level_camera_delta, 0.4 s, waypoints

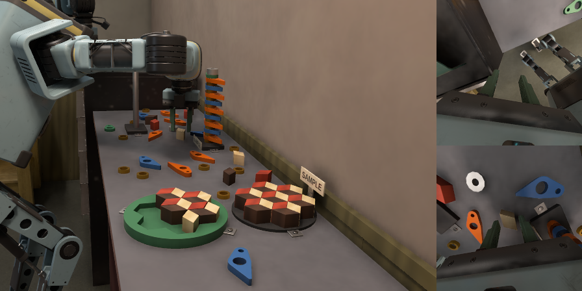R -103 363 1344, 0 100 0, 99 0 -10, 41. L -491 200 1642, 0 100 1, -32 1 -95, 43. Base. Camera 401, 1 30 95, 100 -5 0

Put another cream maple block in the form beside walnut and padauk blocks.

R500498500500500500482 B500500500
